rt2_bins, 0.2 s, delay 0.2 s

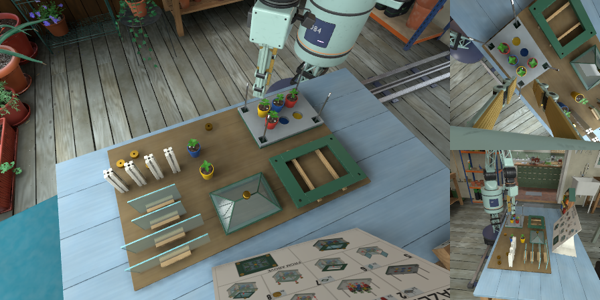R 726 87 185, 1 0 -100, 94 33 1, 50. Base. Camera 1188 348 680, -38 -34 -86, -66 75 -1

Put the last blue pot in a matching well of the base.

0 170 118 133 128 129 128 176 128 128 128
